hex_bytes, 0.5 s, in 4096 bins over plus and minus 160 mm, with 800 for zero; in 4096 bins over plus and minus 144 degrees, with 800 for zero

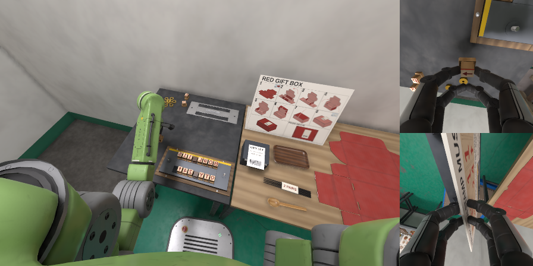R 656 422 -214, 34 93 -15, 0 16 99, 0, tips 18 -7 146, 18 7 146, -18 7 146, -18 -6 146. L -223 622 422, -20 97 13, -19 9 -98, 18, tips 18 19 146, 18 -16 146, -18 -6 143, -18 6 143. Base. Head 8 55. Camera 1539, 0 82 57, 100 0 0

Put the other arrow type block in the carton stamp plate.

8047E8803800800800FEE800800800800800800800800800800800800BDAD736CA83E84C822F89800800800800800800800800800800800800800800800800800
